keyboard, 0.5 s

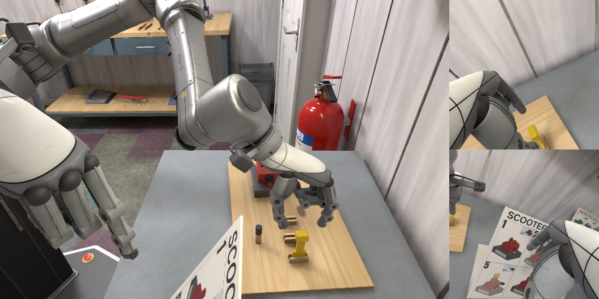R -155 228 198, 0 100 0, 88 0 -48, 74, tips 9 -10 133, 17 112 134, 7 47 80, -11 44 71. L 117 387 330, 3 98 -17, -100 2 -5, 30, tips 13 -18 134, 16 -83 135, 7 -47 80, -11 -44 71. Camera 507, -2 58 82, 100 4 0

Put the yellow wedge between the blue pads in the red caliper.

R> x1 L> d3 f28 w2 x11 thumb 2 -6 0 index 0 8 0
